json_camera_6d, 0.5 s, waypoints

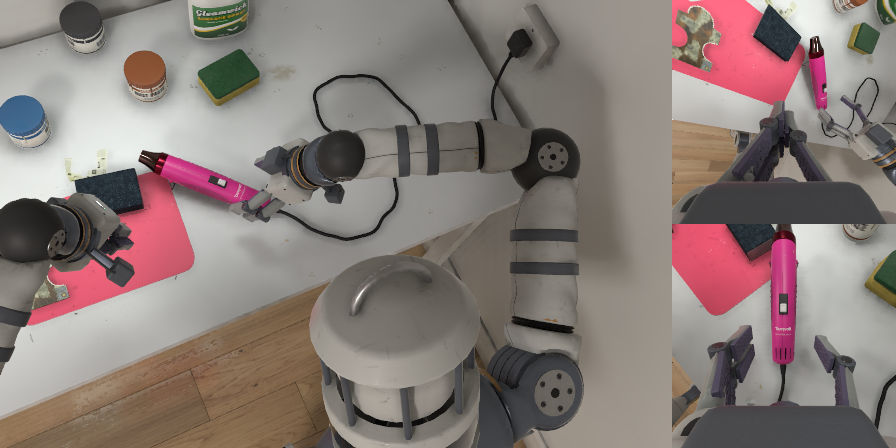R -130 -59 1134, -60 14 79, 28 -89 37, 78. L -292 12 950, 9 2 100, 64 -77 -4, 0. Camera 1131, 14 -34 -93
{"right": {"position": [-0.130, -0.059, 1.134], "rotation": [-0.753, -0.438, -0.491, 0.278, -0.888, 0.367], "gripper": 0.078}, "left": {"position": [-0.292, 0.012, 0.950], "rotation": [-0.764, -0.641, 0.080, 0.639, -0.768, -0.043], "gripper": 0.000}}

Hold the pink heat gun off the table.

{"right": {"position": [-0.167, -0.054, 1.180], "rotation": [-0.748, -0.439, -0.498, 0.278, -0.889, 0.365], "gripper": 0.078}, "left": {"position": [-0.292, 0.012, 0.950], "rotation": [-0.763, -0.641, 0.080, 0.640, -0.767, -0.043], "gripper": 0.000}}
